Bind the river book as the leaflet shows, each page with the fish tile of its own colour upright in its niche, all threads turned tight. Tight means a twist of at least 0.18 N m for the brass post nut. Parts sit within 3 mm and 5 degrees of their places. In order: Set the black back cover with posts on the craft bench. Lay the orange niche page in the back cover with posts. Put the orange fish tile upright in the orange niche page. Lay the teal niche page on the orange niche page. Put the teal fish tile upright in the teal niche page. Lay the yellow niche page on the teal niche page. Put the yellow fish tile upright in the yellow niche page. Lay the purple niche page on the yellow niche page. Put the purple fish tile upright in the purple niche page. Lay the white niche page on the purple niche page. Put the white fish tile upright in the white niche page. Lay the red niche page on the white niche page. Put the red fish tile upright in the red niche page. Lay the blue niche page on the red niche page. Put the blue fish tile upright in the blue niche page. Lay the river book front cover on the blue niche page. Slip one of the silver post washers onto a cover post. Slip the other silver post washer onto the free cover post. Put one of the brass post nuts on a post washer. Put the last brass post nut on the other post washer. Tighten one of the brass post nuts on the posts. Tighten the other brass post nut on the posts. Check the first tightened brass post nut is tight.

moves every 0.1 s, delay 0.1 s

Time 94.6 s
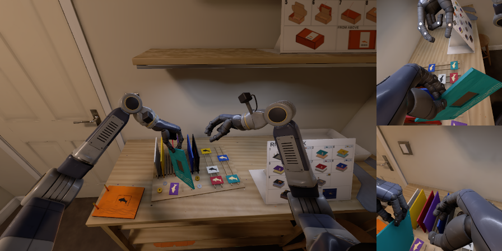C535 R519583351432572485485506599029t515525625i524569626m506569625r490540567l478539560e588608295 L484596346520593469417499444001t515461624i524445625m506445625r490457556l478458551e410587295

R476496497497507503500 L477495503494483498500
R476496497497506503500 L476496503494483498500
R476496497497506502500 L476496503494484498500
R476497498496507502500 L476496503494484498500
R476497497496507503500e490495509 L477495503494483499500
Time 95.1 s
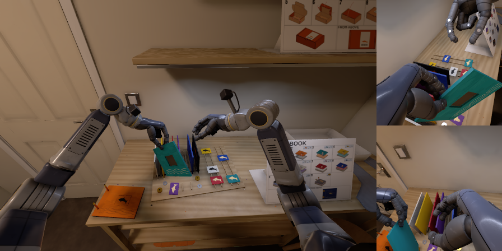C535 R506581350427567490498513599029t515525625i524569626m506569625r490540567l478539560e582606300 L471594348534588467439494421001t515461624i524445625m506445625r490457556l478458551e402588289

R477496497497507503500e490495509 L477495503494483499500
R477496497497507503500e488495510 L477495502495483498500
R477497497497506503500 L477496502495484498500
R476497497497506503500 L477496503494484498500
R478497497497506502500 L477496503494483498500e489496490
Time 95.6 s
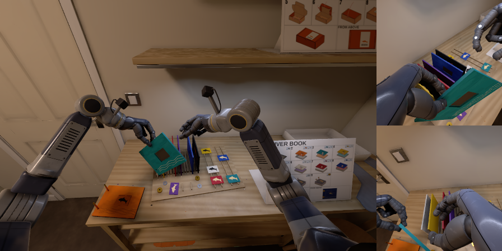C535 R492579349422562495509519598029t515525625i524569626m506569625r490540567l478539560e575603306 L459592350547583471467486407001t515461624i524445625m506445624r490457556l478458551e395589283

R487498498498504501500 L477495502494483498500
L479495501494485499500
L488497500496491499500
L497499500
Li498510496m500507497
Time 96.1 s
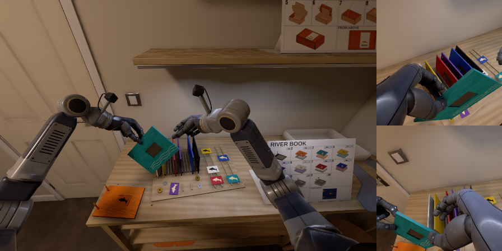C535 R489579349421562497512521597029t515525625i524569626m506569625r490540567l478539560e573603307 L451591352555580475487479403001t515461624i524445625m506445624r490457556l478458551e392588279

hold
hold
hold
hold
R502499499 L502499499
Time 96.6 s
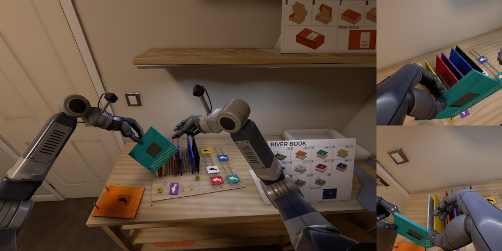C535 R489579349421562497512521597029t515525625i524569626m506569625r490540567l478539560e573603307 L451591352555580475487479403001t515461624i525445625m507445625r490457556l478458551e392588279

hold
hold
hold
R488511495501504503500t500504500i500496500m500496500
R477522491502506505500t500507499i500497499m500497499r500500499l501500499
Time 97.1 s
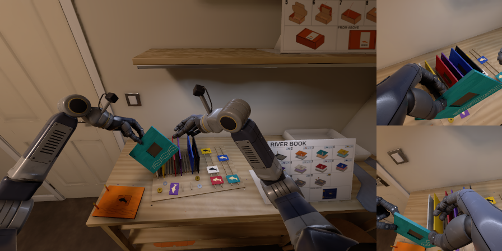C535 R487581349420560499514521597028t515525625i524568626m506568625r490540567l478539560e572605306 L451591352555580475487479403001t515461624i525445625m507445625r490457556l478458551e392588279

R476521492502504504500t500504500i500496500m500497500l501500500
R482514496501502502500t500507498i499496499m500497499l500500499
R491507498t501513496i499493498m499493498r500500497l500500498 L501499499
Rt500499500i500500501m500500501r500500501l500500501
Ri501502501m500502501r500500501l500500501
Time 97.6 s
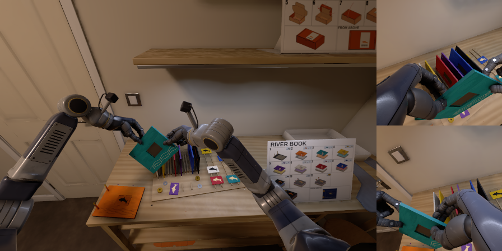C535 R479588347418557503517520597008t516538622i523561624m506561624r490540564l479539558e568611303 L451591352555580475487479403001t515461624i525445625m507445625r490457556l478458551e392588279

Rt499495502i501500501m500499501
Rt500501501i500495500m500495500
hold
Rt500504500i500495500m500495500
Rt500504500i500494500m500495500 Lt503483494i497509496
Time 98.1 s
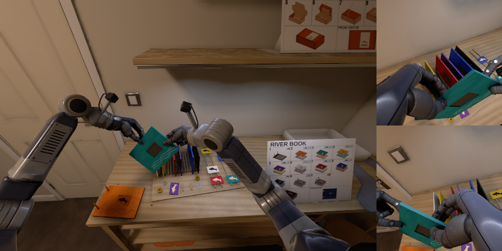C535 R479588347418557503517520596009t515534624i524558626m506558625r490540566l478539560e568610303 L451591352555580475487479403001t515461624i525446625m507445625r490457556l478458551e392588279

Rt500504500m500495500
Rt500504500i500494500m500495500
Rt500501500i500498500m500499500
Rt501510496i499495497m500496497r500500498l501500499
Rt502520492i497491496m499492495r500500497l501500497
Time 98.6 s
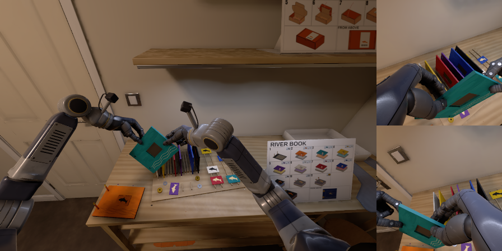C535 R479588347418557503517520596003t515536625i524554626m506554626r490540566l478539560e568610303 L451591352555580475487479403001t515461624i523446625m507445625r490457556l478458551e392588279

Rt503525488i497488494m499489493
Rt503523490m499489494r500500497l501500497 L501499499500499500500
Rt503523490i497487494r500500497l501500497
hold
Ri496488495r500500497l500500498
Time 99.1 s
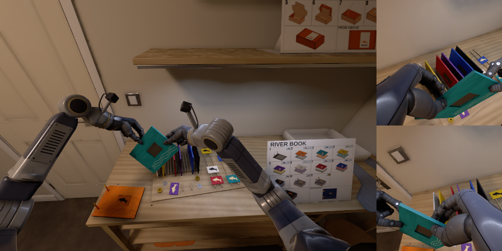C535 R479588347418557503517520596000t515538624i524553625m506554625r490540561l479539555e568610303 L451591352555580476488479403001t515461624i523446625m507445625r490457556l478458551e392588279

Rl500500498 Lt502487495i499506497m499506497
Lt501496498i500502499m500502499
Ri498487495r500501498l500501498 Lt500501500i500499500m500499500
Lt500502500i500498500m500498500
Lt500503500i500497500m500497500
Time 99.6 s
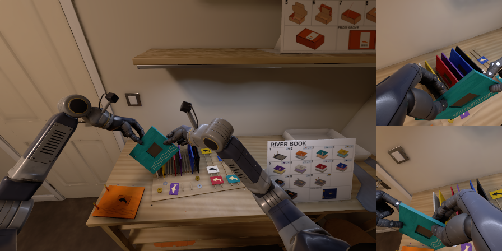C535 R479588347418557503517520596000t515538624i524553625m506554625r490540558l479540552e568610303 L451591352555580476488479403005t515463624i524444625m507443625r490457556l478458551e392588279

Rr500501498l500501499 Lt500504500i500496500m500496500
Lt500505500i500495500m500495500r500502504l501502503
Lr500501504l501503504
Rr499502499l500501499 Li500497500m499498500r500502507l500501504
Ll500501502
